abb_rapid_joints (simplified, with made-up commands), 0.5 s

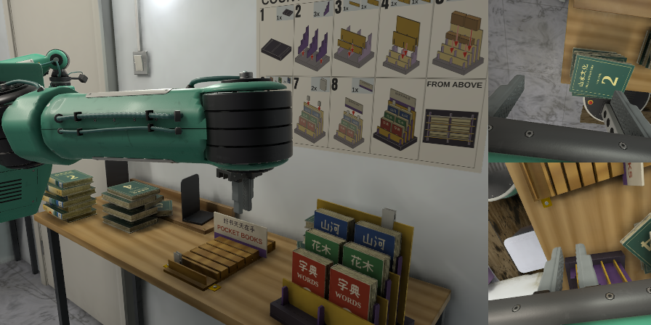R joints 105 75 -107 123 92 -85 -40, 454 -370 980, 0 1 -100, 100 -5 0, 16. L joints 131 85 -115 114 -81 103 -151, 442 490 1096, 1 0 -100, 0 -100 0, 110. Torso joints 627. Base. Camera -147 -945 1283, 70 67 -24, 69 -73 -1
T_ROB_R: MoveAbsJ [105.0,75.1,-107.0,123.4,92.2,-85.3,-39.5], v10, fine, tool0;
T_ROB_R: g_MoveTo 16.4;
T_ROB_L: MoveAbsJ [131.3,85.1,-115.4,113.7,-80.8,102.6,-151.1], v10, fine, tool0;
T_ROB_L: g_MoveTo 110.0;
Set_torso [627.2];
Set_base [0.0,0.0,0.0];

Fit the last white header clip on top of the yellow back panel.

T_ROB_R: MoveAbsJ [101.2,61.3,-110.2,130.9,88.3,-78.2,-19.1], v300, fine, tool0;
T_ROB_L: MoveAbsJ [131.3,85.2,-115.4,113.7,-80.8,102.5,-151.1], v10, fine, tool0;
